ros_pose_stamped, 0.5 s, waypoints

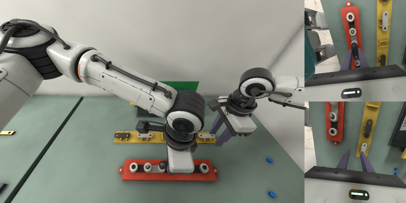R 414 -219 72, 0 0 -100, 99 11 0, 42. L 295 -37 75, 0 0 -100, 100 10 0, 23. Base. Camera 153 9 484, 73 8 -68, 11 -99 0
right_pose: {position: {x: 0.4140, y: -0.2191, z: 0.0715}, orientation: {x: 0.669, y: 0.743, z: 0.000, w: 0.003}}
right_gripper: {position: 0.0419}
left_pose: {position: {x: 0.2952, y: -0.0373, z: 0.0748}, orientation: {x: 0.671, y: 0.741, z: -0.001, w: 0.000}}
left_gripper: {position: 0.0230}
base: {forward: 0.0000, left: 0.0000, turn_left: 0.000}

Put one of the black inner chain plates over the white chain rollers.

right_pose: {position: {x: 0.4135, y: -0.2192, z: 0.0707}, orientation: {x: 0.668, y: 0.744, z: 0.000, w: 0.003}}
left_pose: {position: {x: 0.2952, y: -0.0373, z: 0.0648}, orientation: {x: 0.670, y: 0.742, z: 0.001, w: 0.002}}
left_gripper: {position: 0.0100}
base: {forward: 0.0001, left: 0.0000, turn_left: 0.000}
